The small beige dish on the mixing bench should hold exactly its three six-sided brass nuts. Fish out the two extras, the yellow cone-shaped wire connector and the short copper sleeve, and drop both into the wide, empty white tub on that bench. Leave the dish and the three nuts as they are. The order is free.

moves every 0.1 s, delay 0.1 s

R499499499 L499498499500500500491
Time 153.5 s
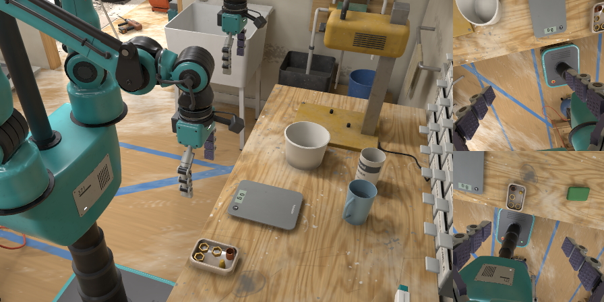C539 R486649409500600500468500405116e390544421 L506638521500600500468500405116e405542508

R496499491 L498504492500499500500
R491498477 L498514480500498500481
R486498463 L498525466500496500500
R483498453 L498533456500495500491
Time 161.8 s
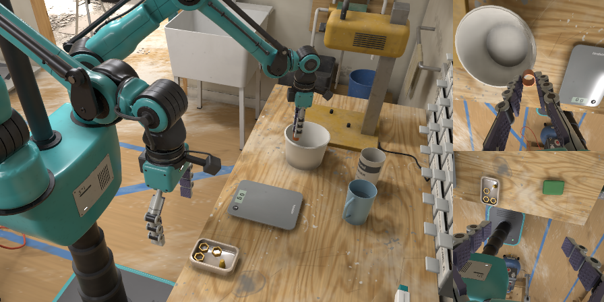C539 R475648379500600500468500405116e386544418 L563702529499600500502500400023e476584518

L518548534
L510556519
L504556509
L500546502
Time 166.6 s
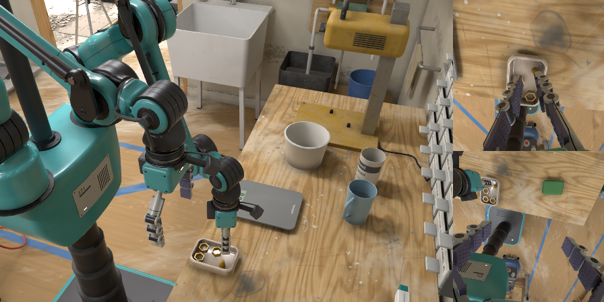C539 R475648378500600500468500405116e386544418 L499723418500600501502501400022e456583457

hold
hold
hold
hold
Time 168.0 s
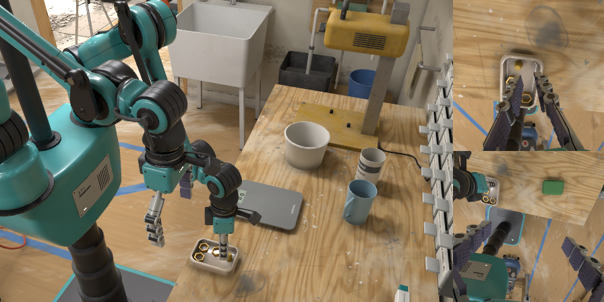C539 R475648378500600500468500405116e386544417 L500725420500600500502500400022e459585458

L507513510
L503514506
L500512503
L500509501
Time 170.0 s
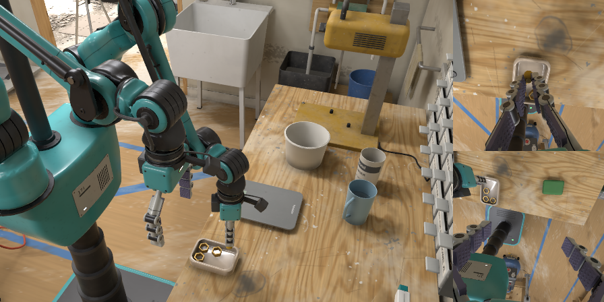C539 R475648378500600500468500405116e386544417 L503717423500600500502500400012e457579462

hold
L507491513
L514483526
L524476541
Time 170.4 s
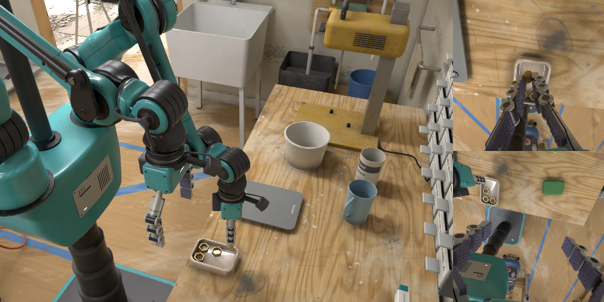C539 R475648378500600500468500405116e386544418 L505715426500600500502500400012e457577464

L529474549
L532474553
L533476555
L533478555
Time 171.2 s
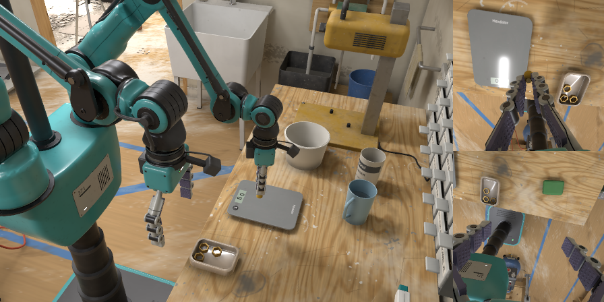C539 R475648378500600500468500405116e386544417 L526702460499600499502499400012e461569484

L535490558
L535492558
L535493558
L534495557
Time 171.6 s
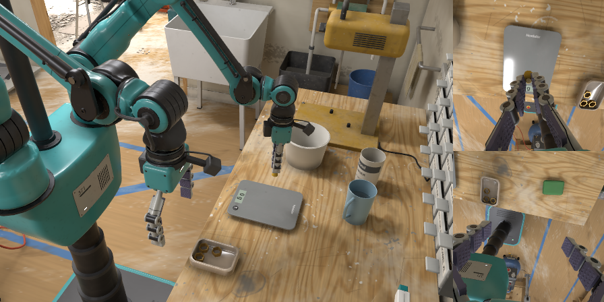C539 R475648379500600500468500405116e386544417 L541698482499600499502499400012e465570496

L534496557
L534498557
L535498558
L535499558
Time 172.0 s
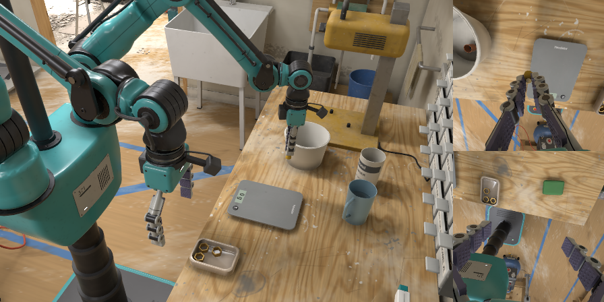C539 R475648379500600500468500405116e386544418 L552698499499600499502499400012e469574503

L535499558
L534501557
L534505556
L532513554
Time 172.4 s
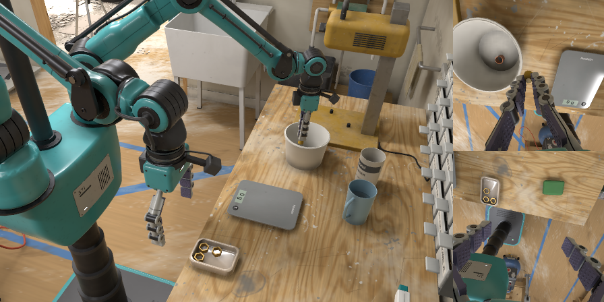C539 R475648379500600500468500405116e386544418 L566699521499600499502499400012e477584514

L530524550
L525538541
L518549530
L510555517
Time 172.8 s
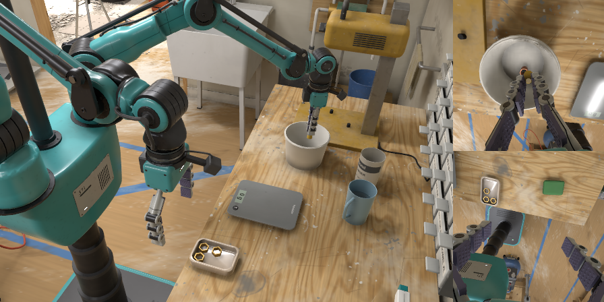C539 R475648379500600500468500405116e386544418 L575708535499600499502499400012e482596520

L504554507
L500545501
L498533499501500499510
L498518499
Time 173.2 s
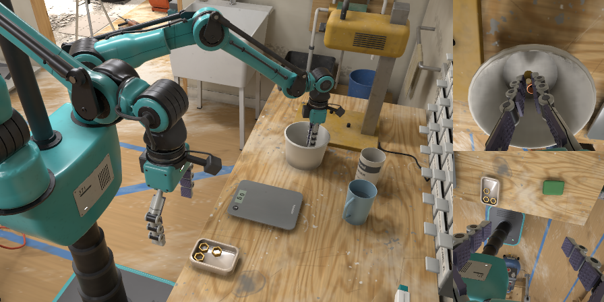C539 R475648379500600500468500405116e386544418 L577727538500600500502500400013e487614523

hold
hold
hold
hold
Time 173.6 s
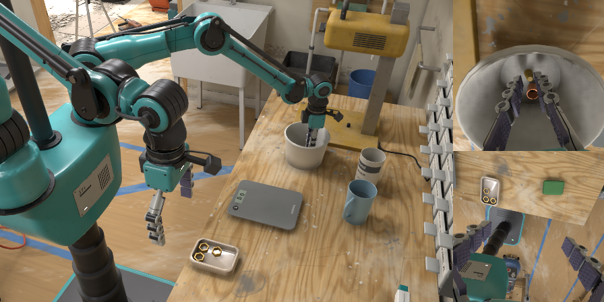C539 R475648379500600500468500405116e386544418 L577730538500600500502500400022e488615523

hold
hold
L498497498
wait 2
L499498499
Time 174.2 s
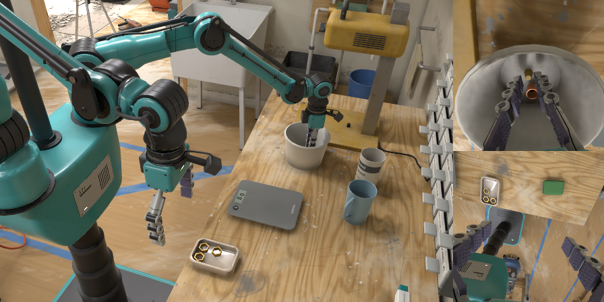C539 R475648379500600500468500405116e386544418 L577730538500600500502500400022e488615522

L499498499
hold
L499495499
L499481499
L499463499
L498445500
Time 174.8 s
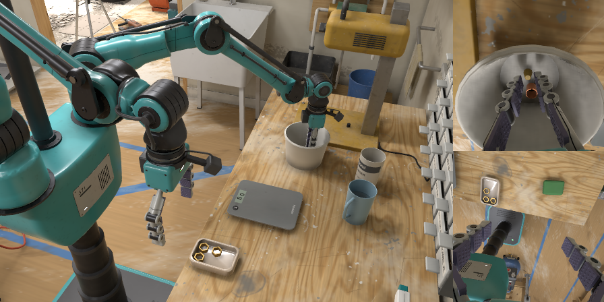C539 R475648379500600500468500405116e386544418 L577728538500600500502500400022e487614522

L497435499500500500540
L489432498500500500540
L481435496500500500540
L473447495500500500540
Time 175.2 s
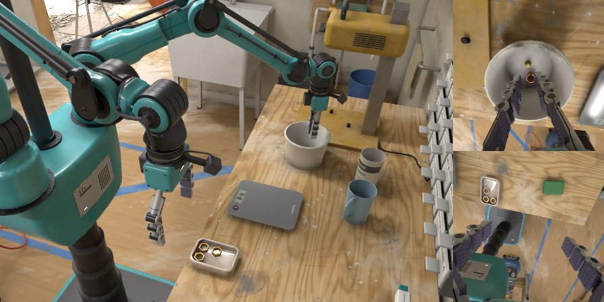C539 R475648379500600500468500405116e386544418 L575706537500600500502500400040e481594521

L471462494500500500540
L478478496500500500540
L488490498500500500540
L496496499500500501522
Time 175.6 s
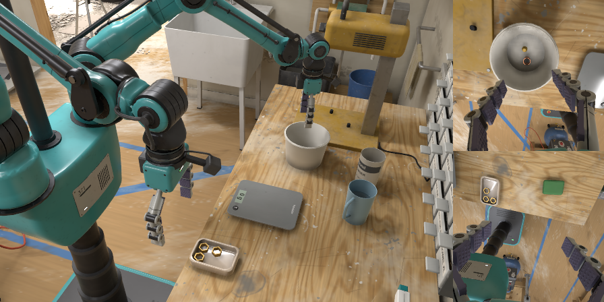C539 R475648379500600500468500405116e386544418 L568694536501600500502500400094e475583520

hold
hold
hold
hold
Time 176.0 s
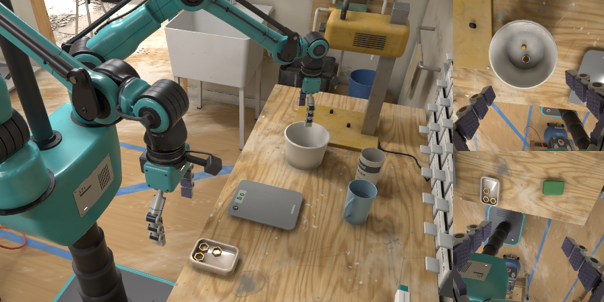C539 R475648379500600500468500405116e386544418 L567694536500600500502500400116e475583520

hold
hold
hold
hold
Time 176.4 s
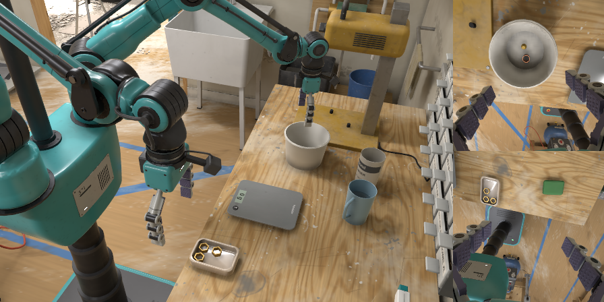C539 R475648379500600500468500405116e386544418 L567694536500600500502500400116e475583520

hold
hold
hold
hold
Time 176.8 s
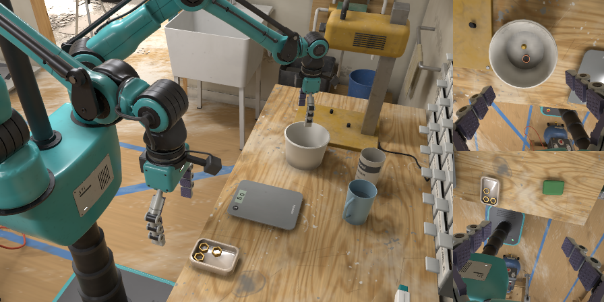C539 R475648379500600500468500405116e386544418 L567694536500600500502500400116e475583520

hold
hold
hold
hold
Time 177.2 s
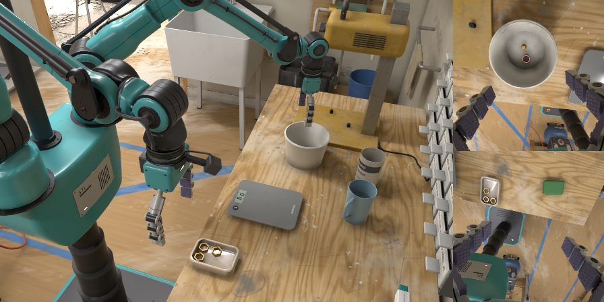C539 R475648379500600500468500405116e386544418 L567694536500600500502500400116e475583520

done
